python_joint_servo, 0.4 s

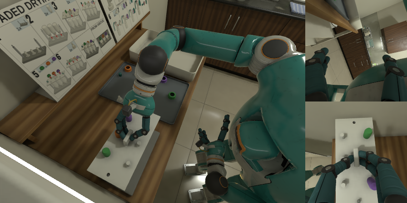R joints 79 56 -41 113 -101 77 -82, 512 -61 195, 32 47 -82, 87 -50 5, 6, tips 0 -11 145, 12 12 146, -12 12 146. L joints 2 -1 -31 121 71 -83 88, 159 -140 45, -31 -94 -12, -40 1 92, 126, tips 0 75 145, 12 -74 147, -12 -74 147. Torso joints 451. Base. Camera 472 116 630, -8 -56 -82, -100 8 4
right.servo_j([1.374, 0.970, -0.720, 1.969, -1.765, 1.344, -1.423])
right.gripper.move(0.006)
right.move_thumb(0.000, -0.011, 0.145)
right.move_index(0.012, 0.012, 0.146)
right.move_middle(-0.012, 0.012, 0.146)
left.servo_j([0.036, -0.012, -0.548, 2.106, 1.247, -1.443, 1.530])
left.gripper.move(0.126)
left.move_thumb(0.000, 0.075, 0.145)
left.move_index(0.012, -0.074, 0.147)
left.move_middle(-0.012, -0.074, 0.147)
torso.move(0.451)
base.move(0.000, 0.000, 0.000)

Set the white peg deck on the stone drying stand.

right.servo_j([1.418, 0.931, -0.759, 1.897, -1.729, 1.408, -1.443])
right.gripper.move(0.000)
right.move_thumb(0.000, 0.008, 0.136)
right.move_index(0.012, -0.003, 0.140)
right.move_middle(-0.012, -0.004, 0.139)
left.servo_j([0.035, -0.012, -0.549, 2.105, 1.248, -1.442, 1.529])
